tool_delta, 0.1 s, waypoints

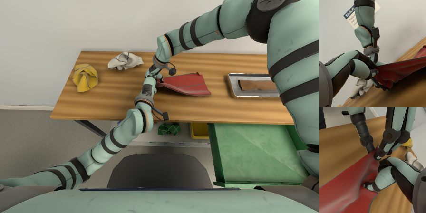R -16 481 381, 27 96 2, -96 27 -4, 33, tips 13 17 104, 18 62 106, 3 64 106. L -20 410 329, 16 70 70, -2 71 -71, 0, tips 14 -37 102, 17 -49 105, 3 -47 104. Base. Head 0 55. Camera 1355, 0 88 47, 100 0 0

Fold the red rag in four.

R501503497500500502486t501513498i499493499m500496499 L500500500500500500501t501495497i500507498m500502499 B501500500 E500498
